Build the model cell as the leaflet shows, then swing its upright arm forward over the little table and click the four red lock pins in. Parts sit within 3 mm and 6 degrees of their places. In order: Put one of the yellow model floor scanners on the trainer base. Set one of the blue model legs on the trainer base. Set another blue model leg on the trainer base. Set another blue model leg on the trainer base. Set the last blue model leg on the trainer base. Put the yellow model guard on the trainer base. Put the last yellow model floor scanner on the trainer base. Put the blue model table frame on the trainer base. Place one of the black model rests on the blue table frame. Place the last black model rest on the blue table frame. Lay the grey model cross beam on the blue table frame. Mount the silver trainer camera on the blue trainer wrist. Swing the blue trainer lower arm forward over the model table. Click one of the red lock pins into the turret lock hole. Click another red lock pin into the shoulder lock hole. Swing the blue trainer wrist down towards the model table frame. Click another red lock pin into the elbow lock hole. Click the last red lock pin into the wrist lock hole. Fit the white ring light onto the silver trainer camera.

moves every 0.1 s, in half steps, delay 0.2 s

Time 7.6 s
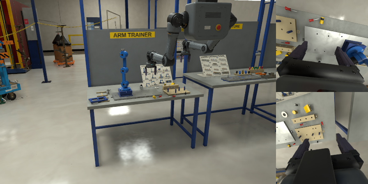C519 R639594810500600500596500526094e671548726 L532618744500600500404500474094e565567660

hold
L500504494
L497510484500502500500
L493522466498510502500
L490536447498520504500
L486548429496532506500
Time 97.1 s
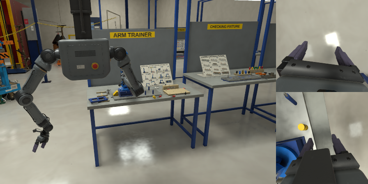C519 R484660713536593509523501403065e497622625 L284741589457588481516528595094e297612559

B500495500
B500482501
B499466501
B498455501
B498451501
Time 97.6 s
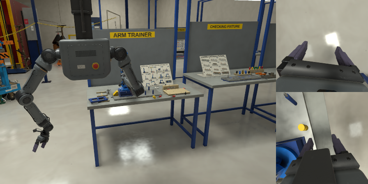C519 R487660714535593509523501403065e504622627 L286740590457588481516528595094e304612560

B499455501
B499466501
B500483501
hold
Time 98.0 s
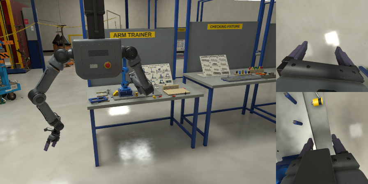C519 R507659719536593510523501403065e519622631 L308741594458589481516528595094e320612563

hold
hold
hold
hold
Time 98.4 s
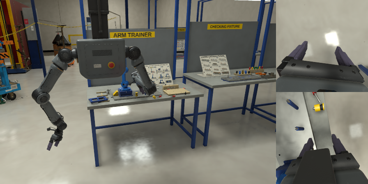C519 R509660720535593510523501403065e523622632 L309741595457588480515528595094e324612564

hold
hold
R512500503
R531500508500500502500
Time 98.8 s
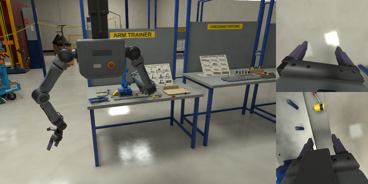C519 R509660720536593510523501403065e523622632 L310741595458588481515528595094e324612564

R553502512497500512500
R572504516494502523500
R586508519492504531500
R592512521491502537500
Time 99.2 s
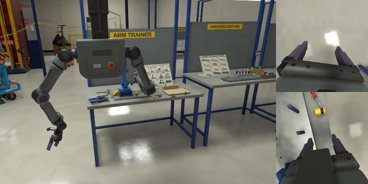C519 R518660722530595508523501403065e516625631 L311741595458588481515528595094e324612564

R586524519491502535500
R570534517492502527500
R543534509495500514500
R518530503
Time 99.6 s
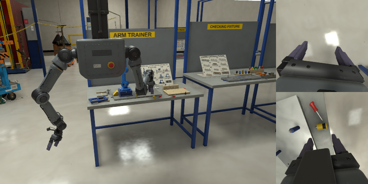C519 R537664727504600501520500402065e504625644 L310741595458588481515528595094e324612564

R504518502500500500500
hold
hold
hold
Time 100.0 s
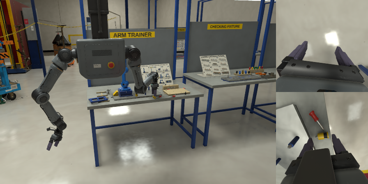C519 R540669727500600499521499402065e503624646 L310741595458588480515528595094e324612564

R502508498
R500516498502502500500
R500526500
R500534500
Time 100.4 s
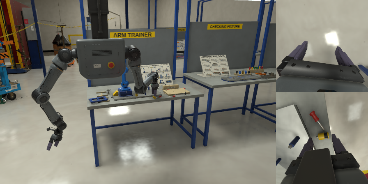C519 R541670727500600500520500402065e503625646 L310741595458588481515528595094e324612564

R500528502
R500520500
hold
R500504500
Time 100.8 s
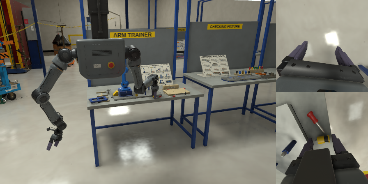C519 R541676727500600500520500402065e502625646 L310741595458588481515528595094e324612564

R500500500500500500460
R500500500500500500460
R500500500500500500460
R500500500
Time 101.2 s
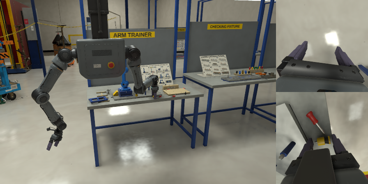C519 R541677727500600500520500402065e502625646 L310741595458588481515528595094e324612564

R500500500500500500460
R500500500500500500490
R500500500500500500490
R500500500500500500490
